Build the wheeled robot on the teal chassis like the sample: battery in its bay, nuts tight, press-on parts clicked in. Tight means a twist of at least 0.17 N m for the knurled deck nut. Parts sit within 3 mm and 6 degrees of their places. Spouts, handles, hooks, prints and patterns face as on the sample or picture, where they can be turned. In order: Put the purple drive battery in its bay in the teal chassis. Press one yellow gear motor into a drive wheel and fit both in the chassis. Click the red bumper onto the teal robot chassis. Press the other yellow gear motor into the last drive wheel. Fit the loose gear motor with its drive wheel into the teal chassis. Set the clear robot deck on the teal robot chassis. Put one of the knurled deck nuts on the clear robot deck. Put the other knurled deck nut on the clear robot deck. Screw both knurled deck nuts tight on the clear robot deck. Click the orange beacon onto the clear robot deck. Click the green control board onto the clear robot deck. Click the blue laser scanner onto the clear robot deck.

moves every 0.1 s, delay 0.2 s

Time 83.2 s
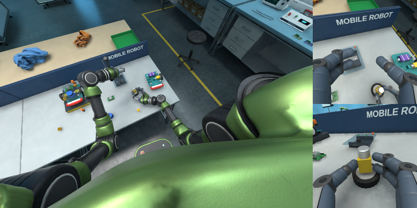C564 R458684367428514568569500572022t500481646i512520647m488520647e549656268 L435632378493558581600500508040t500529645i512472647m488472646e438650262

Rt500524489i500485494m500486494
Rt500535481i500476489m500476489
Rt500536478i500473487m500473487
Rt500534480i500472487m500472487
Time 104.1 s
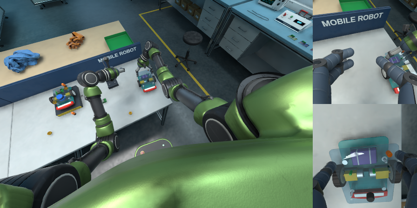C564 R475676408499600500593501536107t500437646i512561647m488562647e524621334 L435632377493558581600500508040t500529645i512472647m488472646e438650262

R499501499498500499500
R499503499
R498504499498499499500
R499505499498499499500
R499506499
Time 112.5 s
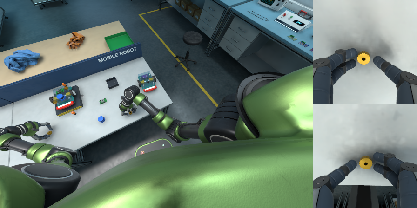C564 R451690323500600500582500557027t500478646i512522647m488522647e532653281 L311690285500600500518500598027t500523645i512479647m488479646e392637244

Rt500505500i500495500m500495500 Lt500496500i500505500m500505500
Rt500505500i500495500m500495500 Lt500496500i500505500m500505500
Rt500500499i500495500m500500499 Lt500501500i500505500m500501500
Rt500502499i500499499m500498499 Lt500498499i500502499m500502499
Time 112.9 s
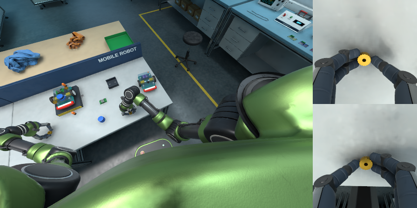C564 R451690323500600500582500557018t500482646i512517647m488518647e532653281 L311690285500600500518500598019t500519646i512484647m488483647e392637244

Rt500507497i500497498m500495498 Lt500493498i500504498m500504498
Rt500511497i500495498m500492498 Lt500489496i500506497m500507497
Rt500509497m500493498 L502498499t500492497i500505498m500505498
R502495500i500494498 L502494499m500506498
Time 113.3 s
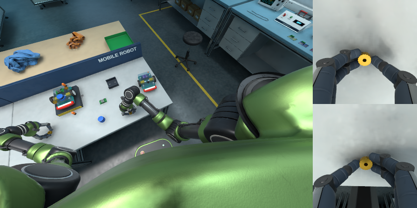C564 R451690323500600500582500557016t500483645i512516646m488518647e532653281 L311690285500600500518500598017t500518645i512485647m488484646e392637244

R502491501m500492498 L504490500i500506498
R505484508500501500500 L511484505500502500500t500493498
R508478517500503500500 L521479511500503500500
R514473531500505500500t500508497i500493498m500491497 L536476520500506500500i500507498m500507498
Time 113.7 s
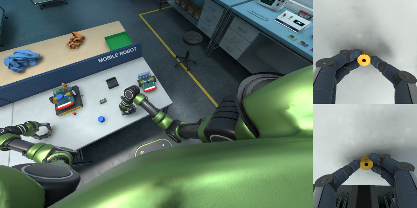C564 R452688324500600500582500557016t500484645i512516646m488518647e532653281 L312688285500600500518500598017t500518645i512485647m488484646e392637244

R519470544500507500500 L550476528500509500500t500492498
R524470558500508499500 L562478535500511500500
R529472567500509499500t500509497 L571480540500512500500t500491497m500508498
R531475573500510499500 L576483543500513499500t500490496i500508497m500508497
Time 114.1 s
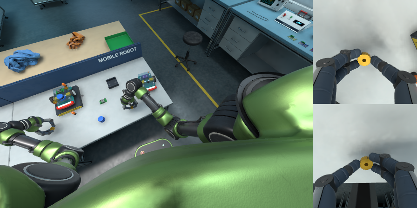C564 R456679336500600500586500551016t500484645i512516646m488518647e530651288 L325681293500600500526500596016t500518645i512485647m488484646e401642247

R532478575500511500500 L578485544500514499500
R533480577501511500500t500510496i500492497m500490496 L578486544500514499500
R533482577501511499500 L578486544500514499500t500491497
R533484578501511499500 L578487544500514499500
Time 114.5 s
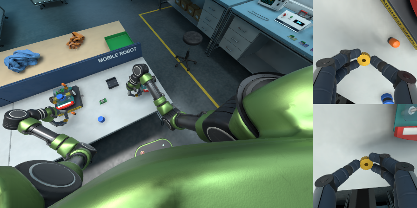C564 R465672360500600499591500541015t500484645i512516646m488517647e527646300 L349676307500600500540500592016t500517645i512485647m488484646e413647249

R533486578500512499500m500490497 L579488544500514499500
R533489578501512500500 L579489544500514500500
R533492576501511500500 L579489544500513500500
R531498570501510500500 L579489544500513499500
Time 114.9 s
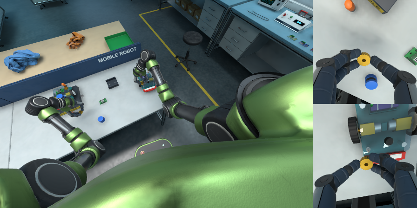C564 R475668385501600499596499529015t500484645i512515646m488517647e527638316 L373672322500600499554501584016t500517645i512485647m488484646e422650252

R527505561501509500500 L579490544500514499500
R521512547501507499500 L579491544500514499500
R515516533501505499500 L578492544500514499500
R509516518 L578492544500514499500
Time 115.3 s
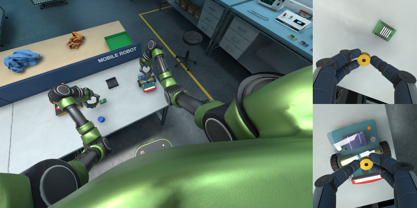C564 R484669406501600499598499519015t500484645i512515646m488517647e528628329 L398669336500600499566501575016t500517645i512485647m488484646e428650257

R505513508 L578492544501514499500
R502509502 L578493544501514499500
L578494544501513499500
L578495544500513499500
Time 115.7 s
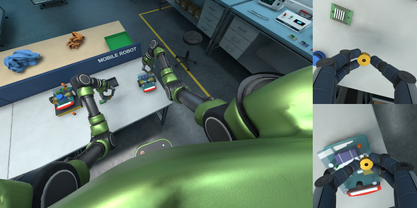C564 R486674411502600499599498517015t500484645i512515646m488517647e529625332 L423667351500600498577501564016t500517645i512485647m488484646e434648265

L578495544500514500500
L579496544500514500500
L578497544501514499500
L572502540501513499500
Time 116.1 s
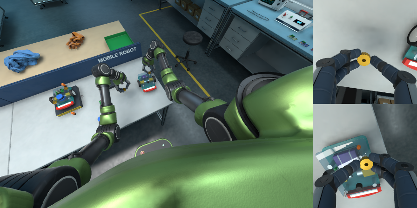C564 R486674411502600499599498517015t500484645i512515646m488517647e529625331 L447666365499600498585502552016t500517645i512485647m488484646e441642277

L564507536501511499500
L550513527501509499500
L536516520501506500500
L520517511
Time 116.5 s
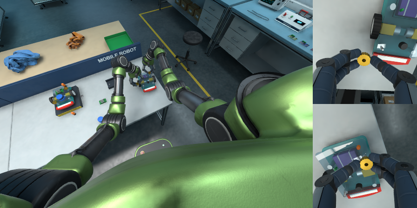C564 R485674410502600499599498517015t500484645i512515646m488517647e529625331 L469668378500600498592501540016t500517645i512485647m488484646e449635288

L509515505
hold
L500504499
hold
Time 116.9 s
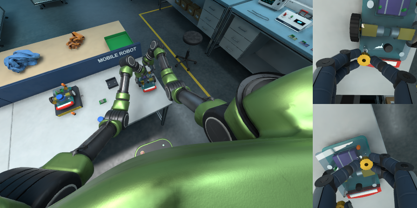C564 R485674410502600499599498517015t500484645i512515646m488517647e529625331 L474673381499600498593501538016t500517645i512485647m488484646e451633290

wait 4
R499498498 L499499498
R498498498 L498500498
hold
L498499498
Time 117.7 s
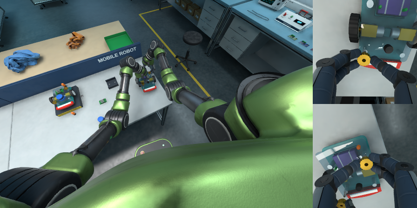C564 R485674410502600499599498517015t500484645i512515646m488517647e529625331 L474673381499600499593501538016t500517645i512485647m488484646e451633290

hold
hold
hold
R500499498 L500500499
R500501498t500509497m500489496 L500501499
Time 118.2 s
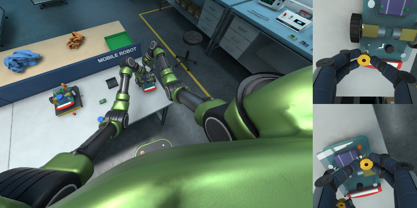C564 R485674410502600499599498517015t500484645i512515646m488517647e528625331 L473673381499600499593501538016t500517645i512485647m488484646e451633289

R500503498 L501502499500500501500
R499504498 L502503499
R499505499 L502505499499501502500
R499505499 L502505499
R500505499 L501506499
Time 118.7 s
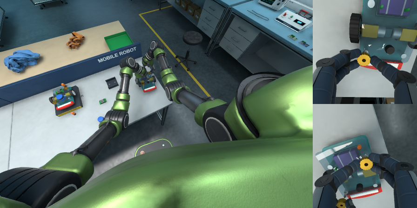C564 R485675410502600499599498517015t500484645i512515646m488517646e528626331 L474674381499600499593502538016t500517645i512485647m488484646e451633290

R500505498 L501505499
R500504498 L500505499
L500505499
L500504499
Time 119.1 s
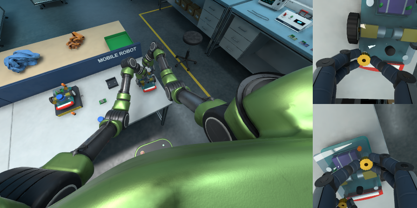C564 R485677410502600499599498517015t500484645i512515646m488517646e528626331 L474677381497600498593503537016t500517645i512485647m488484646e452633290

hold
hold
Rt500508497m500491497 Lt500493498
Rt500503499i500497499m500496499 L499500499t500497499i500503499m500503499
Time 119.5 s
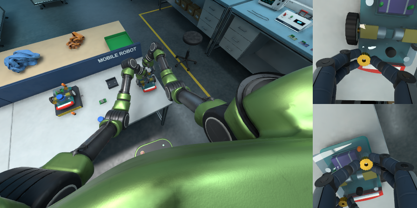C564 R485677411502600500599498517016t500483645i512516646m488517646e528626331 L474678381497600498593503537017t500518645i512485647m488484646e452633290

R500499498t500499500i500501500m500501500 L499499499t500501500i500499500m500499500
R500497498t500498500i500502500m500502500 L500498499t500502500i500498500m500498500
R499495498t500497500i500503500m500503500 L500495498t500502500i500498500m500498500
R500492498t500498500 L500492498
R500490498501500499500 L500489499501500501500
R501489497501500498500i500501500m500499500 L501489499t500499500i500498500m500499500
R500492497t500499500i500501500m500499500 L501491499501500501500t500500501
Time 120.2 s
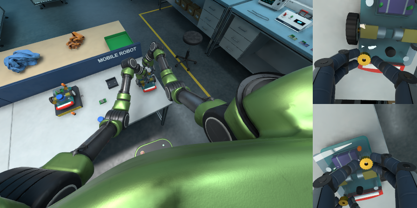C564 R485676410502600499599498517022t500480645i512518646m488520647e529626331 L474676381497600498593503537021t500520645i512482647m488481646e452633290

Lt500501500i500498500
Lt500501500
hold
hold
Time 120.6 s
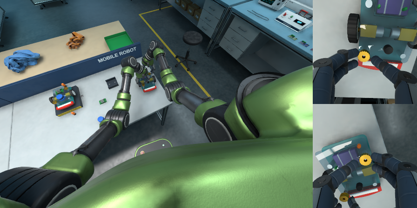C564 R485674410503600500598497517023t500479645i512519646m488520647e528626331 L474674381496600499593504537023t500520645i512481647m488481646e452633290

R500497498501491500500t500504500i500496500m500496500 L500498499500491500500t500496500i500504500m500504500
R500496498501483500500t500505500m500495500 L500498500500482500500i500505500m500505500
R500496497501476500500t500505500i500495500m500495500 L500498500500475500500t500496500i500505500
R500497498500473500500t500505500i500495500m500495500 L499498500501473500500t500496500i500505500m500505500
R500498498500472500500t500501500i500499500m500499500 L499499499501472500500t500496500i500504500
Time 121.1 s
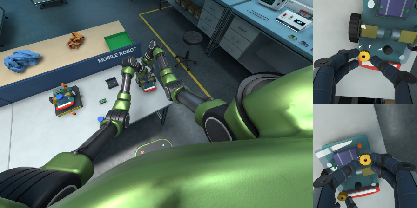C564 R485674410503600501596496527016t500483645i512516646m488516647e528624332 L474674381497600498588504547017t500518645i512484647m488484647e452634289

R500499498500472500500t500508497i500494498m500494498 L499499499501472500500t500493498i500506498m500506498
R500498498500472500500t500502500i500498500m500498500 L499499499500471500500t500498500i500502500m500501500
R500498498500473500500t500506498i500495499m500495499 L500499499500473500500t500495498i500505498m500505498
R500498498500480500500t500511496i500491497m500491497 L500499499500480500500t500502501i500499501m500498501
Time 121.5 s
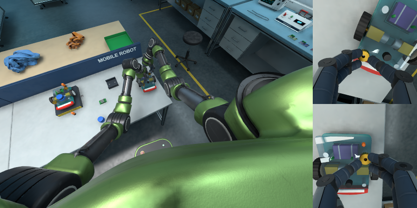C564 R485673410503600503583496555006t500488644i512512646m488512646e526619336 L474673382497600497570504571005t500512644i512489646m488489646e453636286

Rt500498501i500501501m500501501 Lt500502501m500499501
hold
Rm500505502
hold
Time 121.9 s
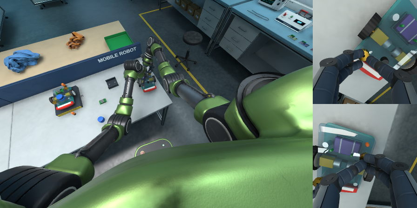C564 R485673410502600503570496571000t500492643i512508645m488508645e525616338 L474673382498600497553504584006t500512645i512489647m488489646e454637285

hold
hold
R500500498500500499500 L499501498
R500504498 L499505498
R500508498500504499500 L499508498500504500500
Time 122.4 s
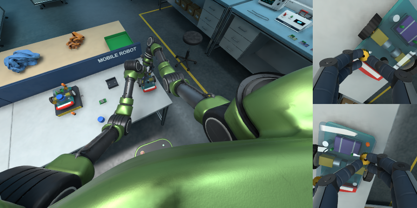C564 R485673409502600503570496571006t500488645i512511647m488511647e525616338 L474673382498600497553504585007t500513645i512489647m488488647e454637285

R499507499500524500500 L500508498500525501500
R499505500500548500500 L500506497500549501500
R498504500500567500500 L500506498500568500500
R498504500499577501500 L500505499500577499500m500497501
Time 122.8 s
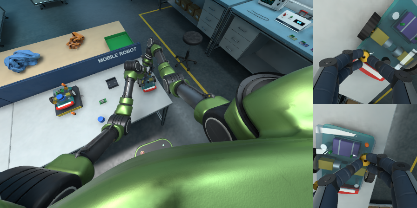C564 R485675411504600503583495556006t500488645i512511646m488512646e526619337 L474675382496600497569505572006t500513645i512490646m488491646e453636287

R498504499499580501500 L500505499500580498500i500498501
R498503500500577502500i500502501 L500504498500578498500
R498499499500557502500i500503501 L501500498499557498500t500499500i500497502m500496502
R498495499501529502500m500501501 L501496499499530498500m500495502
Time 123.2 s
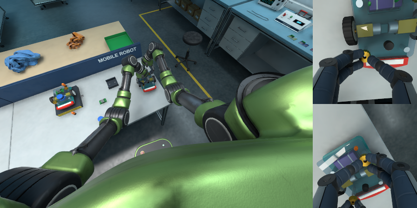C564 R485675411506600498597494476006t500488645i512510646m488511646e528630328 L474675382494600501600506497006t500513645i512490645m488491645e452628296

R499494498501490501500i500503501 L500495500499490499500i500497502m500495502
R500495497501457500500 L500496501500457500500i500497502m500495502
R501496496500435500500i500499500 L500497500500434500500m500499500
R501497496500424501500 L500497498501424500500i500501499m500502499
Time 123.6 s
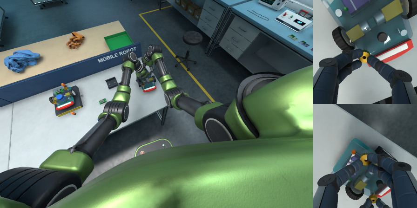C564 R485674410505600498595495469008t500487645i512513647m488512647e528632324 L474674381495600500599505489008t500512645i512487647m488486647e452626296

R501497497500420501500 L500498499501421499500
R500498498500423502500 L500499500502424499500
R499502498499444502500 L500503501502444499500m500501500
R499506498499472501500 L501507500502472499500t500501500
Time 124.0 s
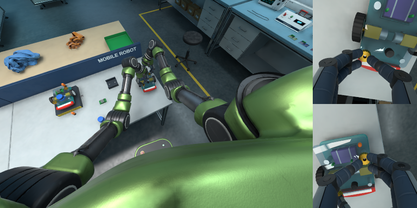C564 R486674410505600503587494550007t500487645i512512647m488512647e526621335 L474674381496600496575506566007t500512645i512488647m488488646e453635287

R499507498499511500500 L501507498501511499500
R499505499500544500500 L501506497500544500500
R498505499500567500500 L501506497499566500500
R498504499499577500500m500499499 L501505498500577500500
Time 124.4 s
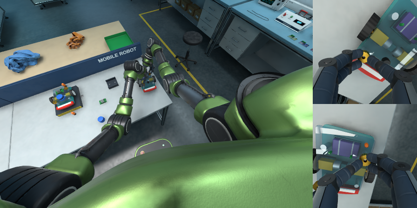C564 R485675411504600503582495556007t500487645i512511646m488513647e526619337 L474675382496600497569504572007t500513645i512489646m488490646e453636287

R498504499499581501500i500502501 L501505498500581499500i500499501
R498503500500578502500i500503501 L501504497499579498500t500498499m500499500
R498499500501558502500 L501500498499559497500t500495498i500502500m500502500
R498495499501530502500i500504502 L501496498499531497500t500491497i500505499m500504499
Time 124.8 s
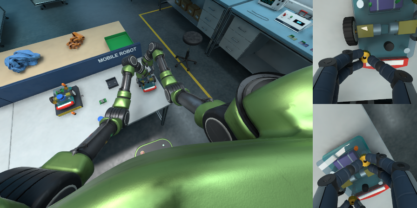C564 R485675411506600498597494476006t500487645i512509645m488512647e528630327 L474675382493600501600507498006t500513645i512489646m488490645e452628296

R499494498500490501500i500504502 L501495499499491498500t500490496i500506498m500506498
R500494497500457501500i500504502 L500495500500457499500t500492497
R501495497500435500500i500502501 L500496499500435500500t500505502i500496501m500495502
R501496497501425501500i500499500 L500497498500425499500
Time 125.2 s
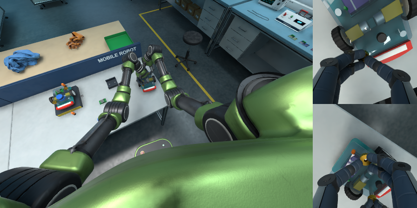C564 R485674410505600498595495469008t500487645i512513647m488512646e528631325 L474674381495600501599505489000t500505642i512494644m488495644e452626296

R500497497500421501500i500498499 L500498499501421499500i500495502
R500499498500423502500 L500499500501424499500
R499503498499444502500 L500503500502444499500
R499507497499472502500 L501507500502472499500
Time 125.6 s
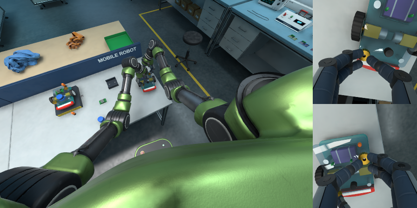C564 R486674410505600503587494549007t500487645i512512647m488512646e526621335 L474674381496600496575506566006t500512645i512489646m488489646e453635287

R499507498500511501500 L501508498501511499500
R498505499500544500500 L501506497500544500500
R498504499500566500500 L501506497499566500500
R498504499499577500500 L501505498500577500500i500500501
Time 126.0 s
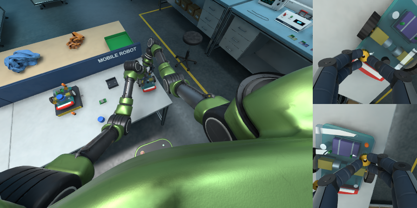C564 R485675411504600503583495556007t500487645i512511646m488512647e526619337 L474675382496600497569504572006t500512645i512488646m488490646e453636287

R498504500499581501500i500501501 L501505498500581499500m500497502
R498503500500578502500 L501504498499579498500
R498499500500558502500 L501500499499559497500i500499502m500496502
R498495500501530502500i500502502 L502496499499531497500
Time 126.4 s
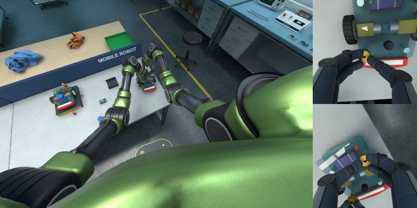C564 R485675411506600499597494477006t500488645i512510646m488512646e528630328 L474675382493600501600507498006t500512645i512489646m488490645e452628296

R499494499500491501500 L502496500500491498500m500496502
R500495498500457501500 L501496500500457499500
R501496497500435500500i500502501 L500497499500435499500i500498501
R501496496501424501500i500500499 L500497499500425499500i500499500m500500501
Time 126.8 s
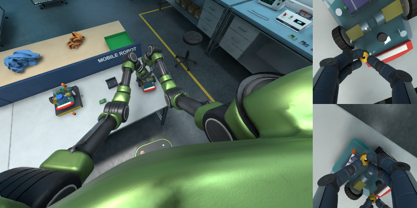C564 R485674410505600498595495469007t500487645i512512647m488512646e528631325 L474674381495600501599505489008t500512645i512489647m488487647e452627296

R500497497501421501500 L500498499501421499500i500500499m500501499
R500498498500423502500 L500499500501424499500m500502499
R500503498499444502500 L501503500502444499500
R499506497499472501500 L501507500502472499500
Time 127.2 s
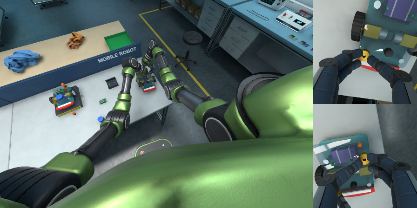C564 R486674410505600503587494549007t500487645i512512647m488512646e526621335 L474674381495600496575506566008t500512645i512488647m488487647e453635287

R499507498499511501500 L501507498501511499500
R498505499500544500500 L501506497500544500500m500501500
R498505500500567500500 L501506497499567500500
R498504500499577500500i500500501 L501506498500577499500
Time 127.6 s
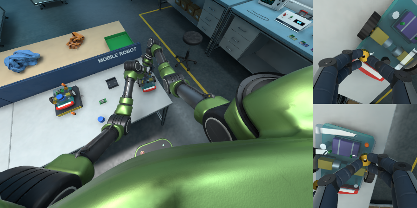C564 R485675410504600503583495556007t500487645i512512646m488512647e526619337 L474675382496600497569505572007t500512645i512489646m488489646e453636287

R498504500499581501500 L501505499500581498500
R498503500500578502500 L501504499500578498500
R498499500501558502500 L501500499499558497500i500499502m500498502
R498495500501534502500 L502496499499535497500
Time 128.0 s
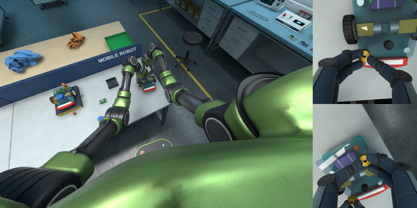C564 R485675411506600498597494476007t500487645i512511646m488512646e528630328 L474675382494600501600506498006t500512645i512489646m488490645e452628296

Ri500502502 L502495499m500497502
R499495499
Ri500501500
Ri500500499 Lm500500499
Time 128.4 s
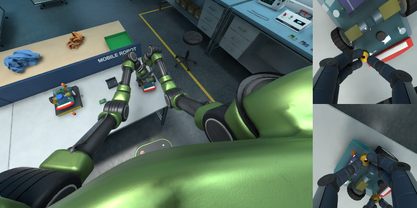C564 R485674410504600497586496450008t500487645i512512647m488512646e528633323 L474674381496600501595504469008t500512645i512488647m488488647e452624299

Ri500499499 Li500500499m500501499
hold
R500499499500496500500 L499500499500496500500
R500499499500475500500 L498499500500475500500
